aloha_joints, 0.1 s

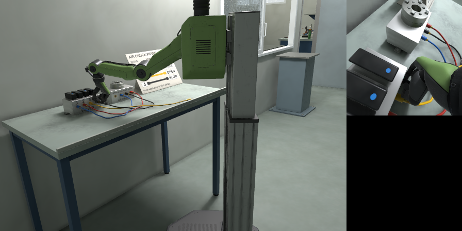R joints 52 17 46 -97 120, 654 -354 896, 42 29 -86, -54 -68 -49, 1, tips 13 36 105, 18 58 108, 6 45 62, -11 43 56. Torso joints 728. Base. Camera 57 1187 1343, 9 -94 -32, -100 -8 -4
[0.906, 0.290, 0.809, -1.693, 2.097, 0.01, 0.013, 0.036, 0.105, 0.018, 0.058, 0.108, 0.006, 0.045, 0.062, -0.011, 0.043, 0.056, 0.728, 0.000, 0.000, 0.000]

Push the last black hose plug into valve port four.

[0.931, 0.289, 0.764, -1.671, 2.093, 0.00, 0.017, 0.047, 0.099, 0.021, 0.046, 0.101, 0.006, 0.044, 0.063, -0.011, 0.043, 0.056, 0.728, 0.000, 0.000, 0.000]
